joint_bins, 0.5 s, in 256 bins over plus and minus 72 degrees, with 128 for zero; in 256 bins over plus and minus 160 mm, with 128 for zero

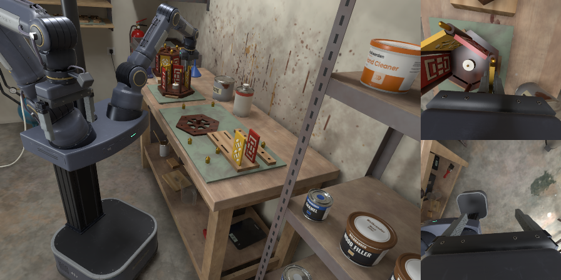R joints 9 -7 3 102 -20 83 -4, 330 -330 1187, 0 0 -100, 0 -100 0, 110. L joints 77 24 -21 69 5 63 48, 34 743 1036, -11 9 -99, 62 79 0, 7. Torso joints 578. Base. Camera 897 -729 1546, -35 79 -51, 89 45 10

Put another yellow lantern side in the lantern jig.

128 128 128 128 128 128 128 255 128 130 128 130 129 124 128 0 128 128 128 128
